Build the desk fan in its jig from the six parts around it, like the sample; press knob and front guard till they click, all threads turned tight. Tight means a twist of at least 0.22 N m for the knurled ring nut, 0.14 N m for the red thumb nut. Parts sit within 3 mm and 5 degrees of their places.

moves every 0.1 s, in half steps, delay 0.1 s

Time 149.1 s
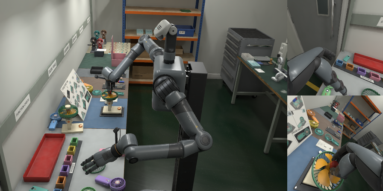C526 R440732739500600500523500597020t515527623i525563625m506564625r486542556e505631735 L447720514456577547573500568096t517513622i529394623m506393625r482393621e574690520

hold
R500500500498504499500
hold
hold
Rt502513497i500494498m500495498
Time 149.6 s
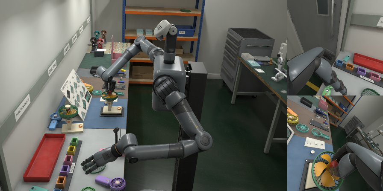C526 R440732739500600500550500587020t516527623i525563625m506564624r486542556e499632733 L447720514456577547574500568096t517513622i529394623m506393625r482393621e574690520

Rt501504499i500498499m500498499
R501500498502498501500t500499500i500501500m500501500
R501500498502490501500t500498500i500501500m500501500
R500502500500452500500t500498500i500501500m500502500
R500502500500412500500t500498500i500502500m500502500
R501500498499394502500t500495500i501507500m500506500r500499502
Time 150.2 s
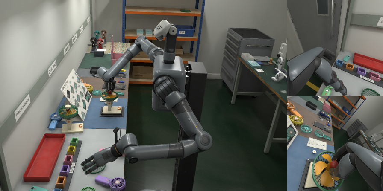C526 R439732739500600500536500593024t516525623i525565625m506566624r486542556e502632734 L447720514456577547574500568096t517513622i529394623m506393625r482393621e574690520

R501498498499388502500t500496500i501507500m500506500r500499505
R501500498499386502500t501498500r500499505
R501500498500388503500r500499506
R501500498500388503500r500499505
R501498498500394500500r500499505
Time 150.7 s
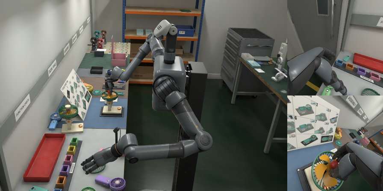C526 R440732739500600500440500580035t517521623i526572625m506572624r487541562e522627739 L447720514456577547574500568096t517513622i529394623m506393625r482393621e574690520

R503498500500420500500
R502498501499448502500
R500500503499464502500
R499500502499468502500
R500498500499468502500
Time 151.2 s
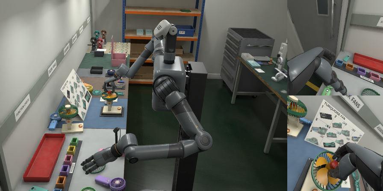C526 R440732738500600500404500528035t517521623i526572625m506572624r487540566e530625739 L447720514456577547574500568096t517513622i529394623m506393625r482393621e574690520

R500498500500468500500
R502500501500470500500
R500500500500472500500
R500500500500474500500
R498500499499474502500
